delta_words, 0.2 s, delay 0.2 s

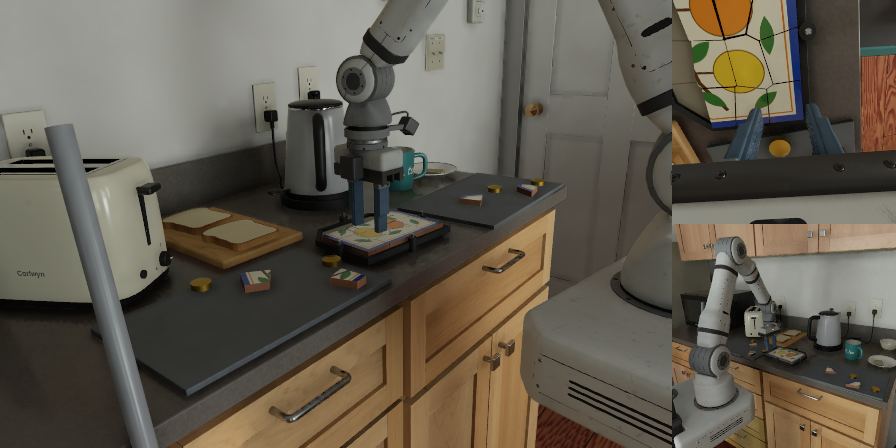R 42 286 864, 0 100 0, 65 0 -76, 43. Base. Camera 351, -1 32 95, 100 4 0

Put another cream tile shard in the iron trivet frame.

R left 80 up 14 near 50 cw 14 open 17 B500500500
